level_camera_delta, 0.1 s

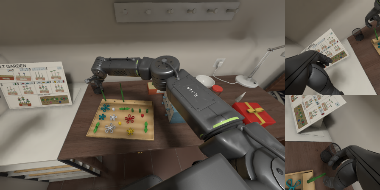R -262 423 480, 0 100 0, -67 0 74, 24, tips 13 21 104, 20 58 105, 5 58 105, -8 34 55, -18 33 50. L -457 240 179, 0 100 0, 36 0 -93, 81, tips 13 10 103, 18 -89 104, 3 -90 105, -11 -90 102, -24 -88 86. Base. Head -21 46. Camera 593, 0 72 70, 100 0 0

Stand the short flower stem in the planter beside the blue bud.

R500504500500500500499t500500500i500500500m500500500r500500500l500500500 L500500500500500500500 B500500500
